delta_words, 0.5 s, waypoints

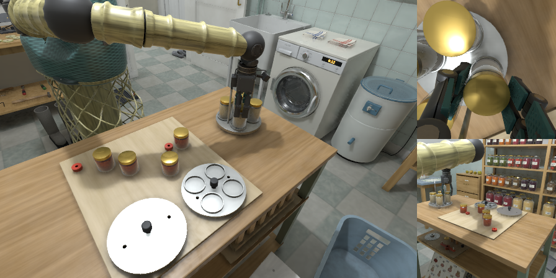R 139 461 717, 0 100 0, -11 0 -99, 54. Base. Camera 565, 2 65 76, 100 -3 0

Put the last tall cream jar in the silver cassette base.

R left 1 down 8 tipaway 0 close 9 B500500500
